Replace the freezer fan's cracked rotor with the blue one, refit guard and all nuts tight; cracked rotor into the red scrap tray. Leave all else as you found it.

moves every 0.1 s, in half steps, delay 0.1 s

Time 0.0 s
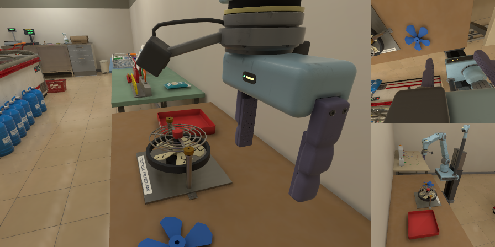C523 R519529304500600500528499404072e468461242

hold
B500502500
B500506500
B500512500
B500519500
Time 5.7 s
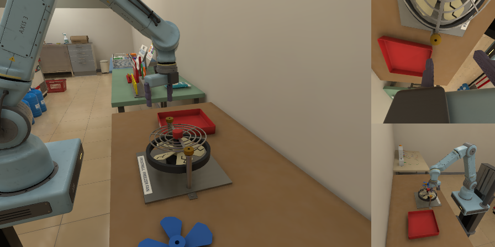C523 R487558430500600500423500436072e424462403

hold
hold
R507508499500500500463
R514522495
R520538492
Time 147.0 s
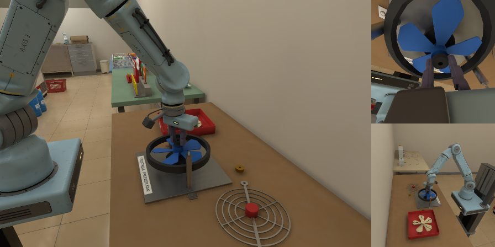C523 R493583402500600500569500427027e445472374

R512500508501618501500
R514500503501620501500
R514500500500620500500
R514502498500620500500e500500530
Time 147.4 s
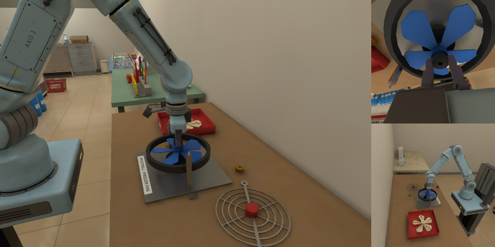C523 R495583403500600500486500401027e445471383

R513502496500618500500
R512502492500618500500
R509502489500618500500
R506502489500618500500
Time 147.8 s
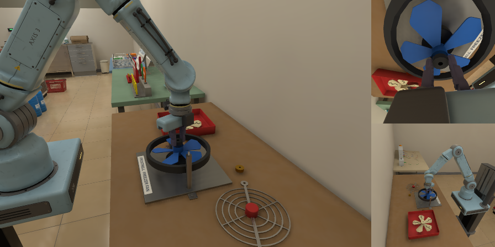C523 R498583402500600500420500440027e444471388

R505502487500616500500
R500502486500616500500
R498502486500618500500
R495502488500618500500e493502528
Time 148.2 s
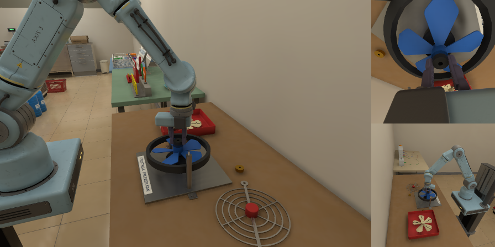C523 R498583399500600500403500525027e443472396

R493502490500614500500
R490502493500606500500
R492502494500590500510
R494502497500558500500
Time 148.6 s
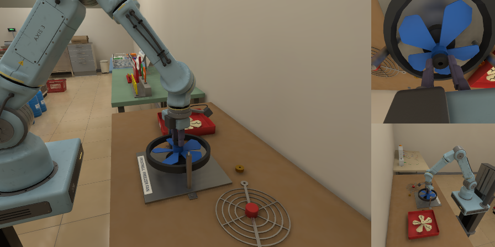C523 R496583397500600500460500592028e441472404

hold
hold
hold
hold
R506500500501456501500
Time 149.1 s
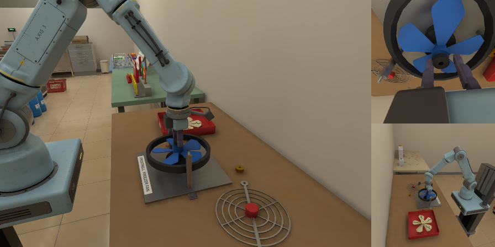C523 R496583396500600499469501595037e441472405

R513500502501412501500
R515500505501392499500
R512500510501384499500
R508500514499384499500
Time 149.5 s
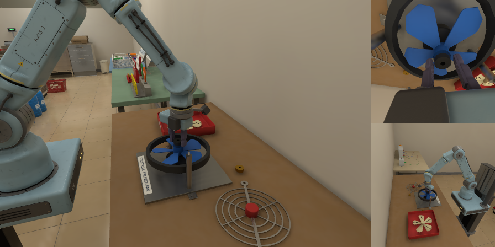C523 R499583397500600500418500558037e443472400

R505500517499382499500e510500464
R499498520500382500500
R497498517500382500500
R492500518500382500500
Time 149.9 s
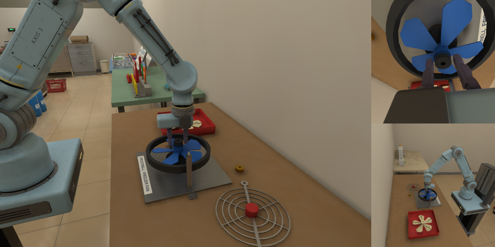C523 R499583401500600500404500473037e444472392

R490500515500382500500
R485500511500384500500
R483500508500382500500
R483500505500384500500e501500460
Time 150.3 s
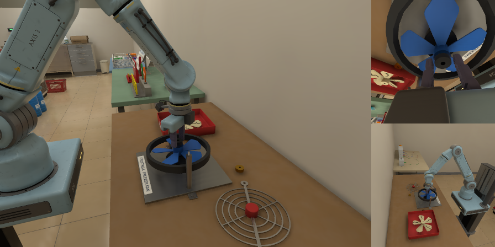C523 R497583404500600500462500408037e445472386

R482500501500384500500
R482500495500382500500
R485500492501384499500
R485502490501382499500
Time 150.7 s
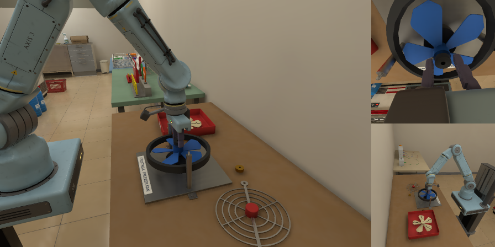C523 R492583404500600500557500418037e445472375

R486500485500382500500
R491500484500384500500
R496500481500388500500e506512451
R499500482500390500500e507514449
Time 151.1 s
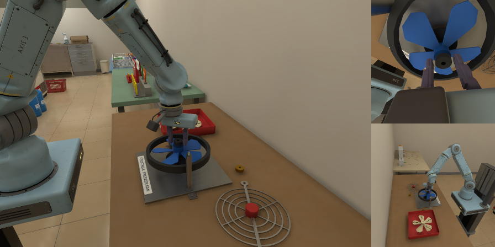C523 R490583401500600500598500481037e445473368

R503500483500394500500
R506502486500394500500
R509500486501396499500e510524449
R510500488501400499500e512526451
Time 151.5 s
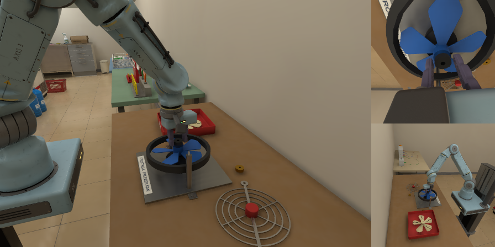C523 R492583397500600500575500566037e448477355

R513500493500406500500e514524465
R513500502500424500481
R508500503500464500500
R503500503500492500500
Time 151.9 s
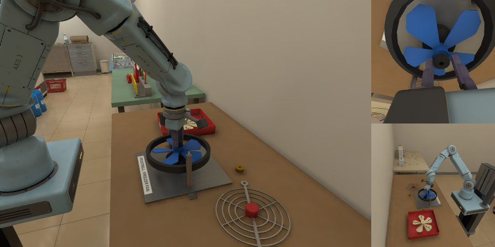C523 R494583396500600500533500594029e450481350

R499500501500506500500
R496500501500526500500
R494500503500558500500
R491502505500586500500e487476539
